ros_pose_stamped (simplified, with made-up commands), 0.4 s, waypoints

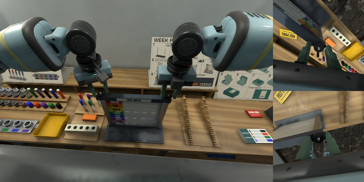R 398 -100 294, -1 1 -100, 0 -100 -1, 36. L 395 169 294, -1 1 -100, -47 88 1, 36. Base. Head 4 48. Camera 110 5 628, 67 5 -74, 7 -100 0
right_pose: {position: {x: 0.3982, y: -0.1001, z: 0.2940}, orientation: {x: -1.000, y: 0.002, z: 0.004, w: 0.003}}
right_gripper: {position: 0.0362}
left_pose: {position: {x: 0.3951, y: 0.1685, z: 0.2935}, orientation: {x: 0.241, y: -0.971, z: -0.006, w: 0.004}}
left_gripper: {position: 0.0362}
base: {forward: 0.0000, left: 0.0000, turn_left: 0.000}
head: {pan: 0.068, tilt: 0.837}

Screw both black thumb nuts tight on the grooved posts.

right_pose: {position: {x: 0.3980, y: -0.1003, z: 0.2922}, orientation: {x: -0.912, y: -0.410, z: 0.004, w: 0.001}}
left_pose: {position: {x: 0.3943, y: 0.1700, z: 0.2915}, orientation: {x: 0.619, y: -0.786, z: -0.005, w: 0.005}}
base: {forward: -0.0001, left: 0.0000, turn_left: 0.000}
